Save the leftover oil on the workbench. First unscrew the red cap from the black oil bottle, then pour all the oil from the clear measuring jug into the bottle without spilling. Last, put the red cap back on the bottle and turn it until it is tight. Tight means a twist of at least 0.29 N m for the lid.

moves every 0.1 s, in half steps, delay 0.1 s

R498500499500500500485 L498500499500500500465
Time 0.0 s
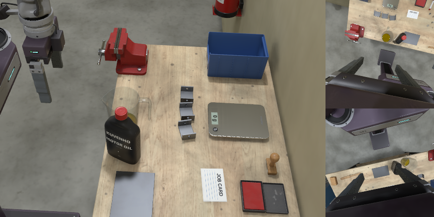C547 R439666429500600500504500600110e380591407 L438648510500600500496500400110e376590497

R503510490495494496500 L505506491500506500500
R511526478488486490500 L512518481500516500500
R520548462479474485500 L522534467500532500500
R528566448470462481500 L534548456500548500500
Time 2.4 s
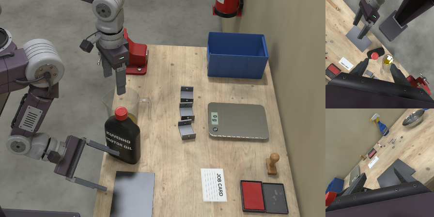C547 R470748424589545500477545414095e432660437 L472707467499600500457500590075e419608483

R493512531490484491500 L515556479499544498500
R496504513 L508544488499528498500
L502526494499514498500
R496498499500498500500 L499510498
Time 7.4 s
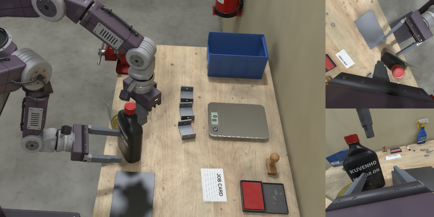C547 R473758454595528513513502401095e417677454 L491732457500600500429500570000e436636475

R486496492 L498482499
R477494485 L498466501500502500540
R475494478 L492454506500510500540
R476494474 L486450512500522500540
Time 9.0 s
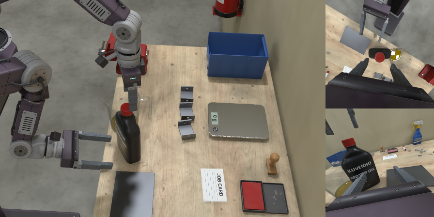C547 R467757447595528513513502401095e417678454 L482720469500600500475500597075e429619482

L480522492
L481532492
L489536495
L495536496
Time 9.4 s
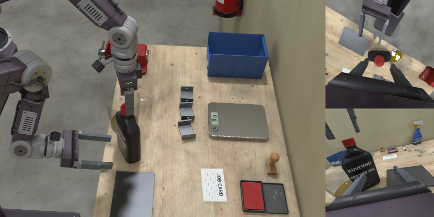C547 R467757447595528513513502401095e417678454 L479726468500600500475500597075e430620481

L496532499500500500460
L498518499500500500460
L498504499500500500460
L498498499501500498460
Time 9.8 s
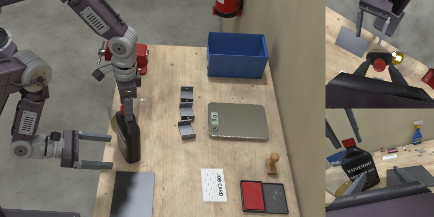C547 R467757447595528513513502401095e417678454 L479732468500600500475500597039e431623481

L496496499501500498490
L498496499500500500490
L498496499500500500490
L502486494
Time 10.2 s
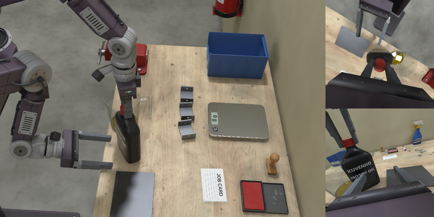C547 R467757447595528513513502401095e417678454 L479732468500600500475500597038e431623480

L504478487500496500500
L512478481498480499500
L515482479500464500500
L515486479501456498500
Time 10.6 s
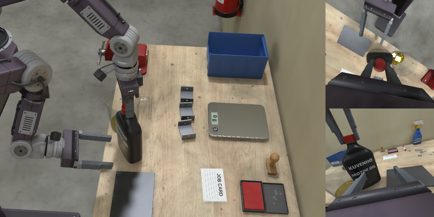C547 R467757447595528513513502401095e417678454 L481729465500600500466500594038e431624479

L513492483501452498500
L512494489500450500500
L511494491500452500500
L509496490501452498500
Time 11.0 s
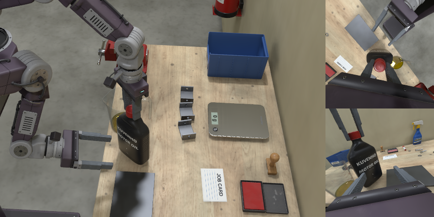C547 R467757447595528513513502401095e417678454 L484728462500600500435499576038e433626478

L510496488501452498500
L510496488498452499500
L512496489498452499500
L514498489500450500500
